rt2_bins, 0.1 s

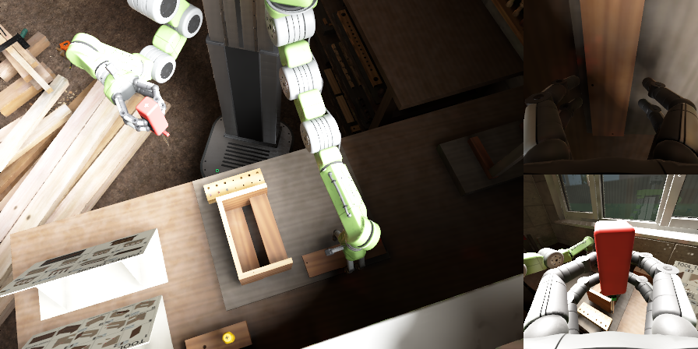R 445 -74 1321, 48 86 -16, 87 -49 0, 35, tips 18 -22 144, 18 29 147, -18 29 147, -18 -22 144. L 561 511 870, 0 0 -100, -85 -52 0, 90, tips 18 53 146, 18 -53 146, -18 -53 147, -18 53 146. Base. Camera 888 334 2208, -37 -11 -92, -24 97 -2

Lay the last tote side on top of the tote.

0 128 128 128 128 128 128 215 128 128 128 128 128 128 128 128 128 128 128 128 128 128 123 129 128 127 73 128 128 128 128 128 128 128 128 128 128 128 128 128 128 128
